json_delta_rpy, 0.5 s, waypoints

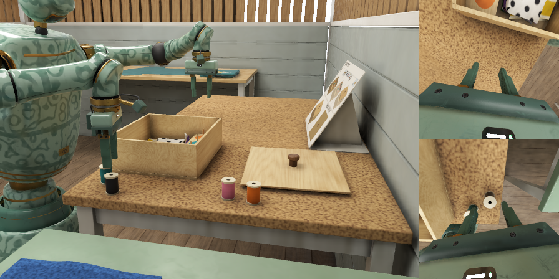R 497 -287 890, 0 -1 -100, 27 -96 1, 54. L 582 249 962, 0 0 -100, -100 0 0, 46. Base. Camera 945 -1075 1202, -23 93 -29, 97 24 0

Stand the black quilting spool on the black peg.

{"right": {"position": {"x": -0.5, "y": -2.2, "z": -9.4}, "rotation": {"roll": 0.2, "pitch": -0.2, "yaw": -14.5}, "grip": 0.51}}
